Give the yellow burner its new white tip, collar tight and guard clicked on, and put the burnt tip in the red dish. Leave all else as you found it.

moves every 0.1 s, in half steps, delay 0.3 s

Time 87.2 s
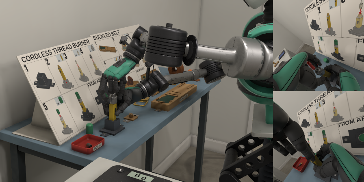C518 R485618553470544415406500533015t514532624i524562625m505561625r490543556l478542551e584602642 L484605550500600501577499563032t515476624i524430625m506430625r490460566l478461559e521547480

L500494500498394499500e512484576
L499496502500434500500
L500498500
hold
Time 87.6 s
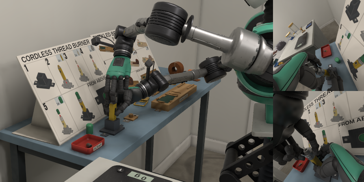C518 R485618553470544415406500533015t514532624i524562625m505561625r490543556l478542551e585602642 L484605550500600500507500600032t515476624i524430625m506430625r490460566l478461559e522536501

hold
hold
hold
L500500500500502500500t500496500i500505500m500505500
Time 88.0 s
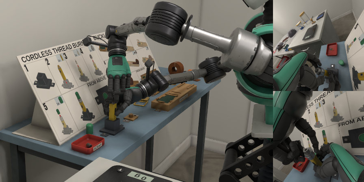C518 R485618553470544415406500533015t514532624i524562625m505561625r490543556l478542551e584602643 L484604550500600500488500599032t515476624i524430625m506430625r490460566l478461559e522537506

L500498500500504500500i500509500
L503498499500506500500t500496500i500504500m500505500
L503498499500510500500t500496500i500504500m500505500
L502498501500516500500i500499500m500505500
L500498500500526500500t500495499i499503499m500503499
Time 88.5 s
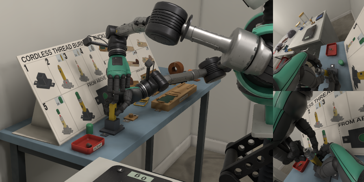C518 R485618553470544415406500533015t514532624i524562625m505561625r490543556l478542551e584602642 L484604550500600500490500599024t515473624i524435625m506434625r490460566l478461559e522537506

L500500500500560500500t502480493i498511496m500509495r500499498l501500498e506474474
L501500498500596500500t502472489i498515495m500513493r500500497
L503498499500614500500t502471488i498515495m500514493l501500497
L503498497502616501500t503469486i498517494m499516493r500500497e514466417
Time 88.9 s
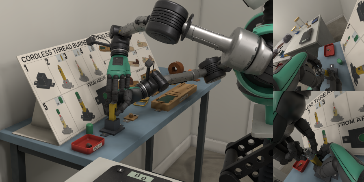C518 R485618553470544415406500533015t514532624i524562625m505561625r490543556l478542551e584602642 L484604550500600500506500600021t516471624i524436625m506436626r490460566l478461559e523535504

L503498499502616501500t504466484i497518494m499517492r500500497l500500498
L503498499500618500500t504464483i497519493m499518491r500500497l500500498
L503500499500618500500r500500497l500499498e523504391
L502500496502616501500t503467485i497518493m500517492r500500497l500499498
